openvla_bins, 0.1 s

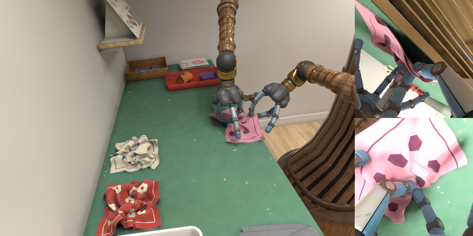R 238 13 1084, 15 84 52, -99 17 2, 0, tips 0 -11 179, 141 0 161, -1 8 177, -138 0 162. L 349 -14 1087, -67 66 34, 74 54 40, 0, tips 0 11 179, 140 0 161, 0 -8 176, -140 0 160. Base. Camera 644, -10 -84 -52

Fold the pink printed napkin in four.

128 124 127 128 130 125 0 128 128 128 128 128 128 128 128 128 128 128 128 127 126 127 128 129 126 0 128 128 128 128 128 128 128 128 128 128 128 128 128 128 128
